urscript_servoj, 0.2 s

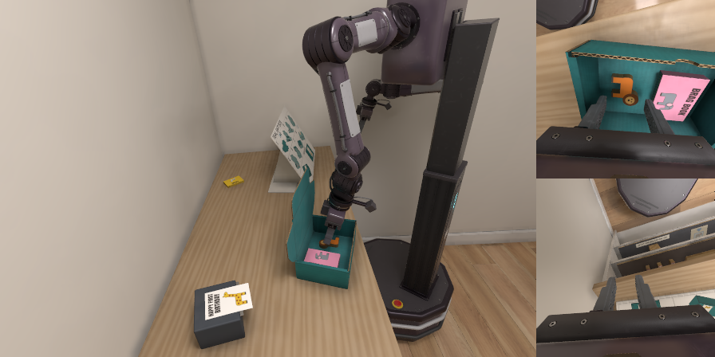R joints -33 16 -26 129 14 -77 -10, 294 -106 962, 23 11 -97, -44 90 0, 30. L joints -32 95 -71 101 27 -11 110, 79 530 872, 23 9 -97, -37 93 0, 59. Torso joints 921. Base. Camera -285 1129 1494, 62 -61 -50, -74 -66 -11
servoj([-0.5737, 0.2795, -0.4619, 2.2477, 0.2448, -1.3472, -0.1746]) # right
rq_move(186) # right
servoj([-0.5550, 1.6637, -1.2456, 1.7602, 0.4643, -0.1949, 1.9208]) # left
rq_move(119) # left
set_torso([0.921])
set_base([0.000, 0.000, 0.0000])

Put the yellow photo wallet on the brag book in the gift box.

servoj([-0.5750, 0.2783, -0.4604, 2.2482, 0.2440, -1.3472, -0.1757]) # right
servoj([-0.5941, 1.7981, -1.3203, 1.9100, 0.5877, -0.2290, 1.9275]) # left
rq_move(26) # left
